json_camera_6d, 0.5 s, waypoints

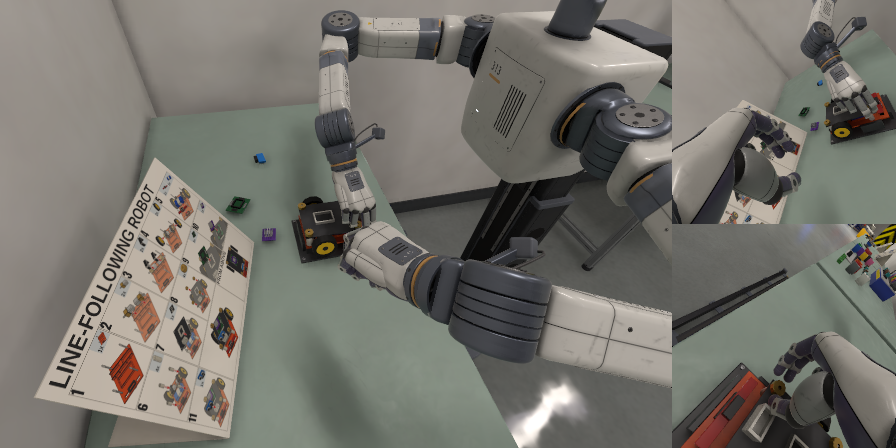R 52 -4 785, -4 68 74, 46 67 -59, 23, tips 15 29 124, 24 67 125, 6 67 125, -10 40 66, -22 39 60. L 46 66 487, -24 43 87, 55 80 -24, 26, tips 15 -26 125, 24 -67 125, 7 -67 126, -10 -40 66, -21 -39 60. Base. Camera 657, 4 -68 -73
{"right": {"position": [0.052, -0.004, 0.785], "rotation": [0.887, -0.314, 0.339, 0.460, 0.666, -0.587], "gripper": 0.023, "thumb": [0.015, 0.029, 0.124], "index": [0.024, 0.067, 0.125], "middle": [0.006, 0.067, 0.125], "ring": [-0.010, 0.040, 0.066], "little": [-0.022, 0.039, 0.060]}, "left": {"position": [0.046, 0.066, 0.487], "rotation": [0.799, -0.418, 0.432, 0.549, 0.800, -0.242], "gripper": 0.026, "thumb": [0.015, -0.026, 0.125], "index": [0.024, -0.067, 0.125], "middle": [0.007, -0.067, 0.126], "ring": [-0.010, -0.040, 0.066], "little": [-0.021, -0.039, 0.060]}, "base": [0.000, 0.000, 0.000]}

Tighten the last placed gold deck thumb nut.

{"right": {"position": [0.052, -0.004, 0.786], "rotation": [0.012, -0.734, 0.679, 0.999, 0.040, 0.025], "gripper": 0.026, "thumb": [0.015, 0.026, 0.124], "index": [0.024, 0.067, 0.125], "middle": [0.006, 0.066, 0.125], "ring": [-0.010, 0.040, 0.065], "little": [-0.021, 0.039, 0.060]}, "left": {"position": [0.046, 0.067, 0.487], "rotation": [0.799, -0.419, 0.432, 0.550, 0.800, -0.241], "gripper": 0.026, "thumb": [0.015, -0.026, 0.125], "index": [0.024, -0.067, 0.125], "middle": [0.007, -0.067, 0.125], "ring": [-0.010, -0.040, 0.065], "little": [-0.021, -0.039, 0.060]}, "base": [0.000, 0.000, 0.000]}
